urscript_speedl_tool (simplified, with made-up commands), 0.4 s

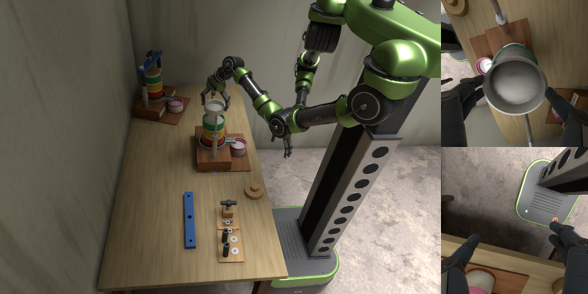R 380 1060 1167, 0 100 0, 46 0 -89, 115, tips 0 -67 145, 12 65 147, -12 65 147. L 22 828 1195, 0 100 0, -97 0 25, 95, tips 0 57 145, 12 -55 147, -12 -55 146. Base. Camera 1135, 4 68 73, 100 -6 0

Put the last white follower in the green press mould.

right: speedl(in_tool([0.000, 0.000, 0.000, 0.00, 0.00, 0.00]), a=5)
right: rq_move(22)
right: set_thumb([0.000, 0.000, 0.000])
right: set_index([0.000, 0.000, 0.000])
right: set_middle([0.000, 0.000, 0.000])
left: speedl(in_tool([0.030, -0.004, 0.066, 0.02, 0.00, 0.00]), a=5)
left: rq_move(92)
left: set_thumb([0.000, 0.000, 0.000])
left: set_index([0.000, 0.000, 0.000])
left: set_middle([0.000, 0.000, 0.000])
set_base([0.000, 0.000, 0.000])
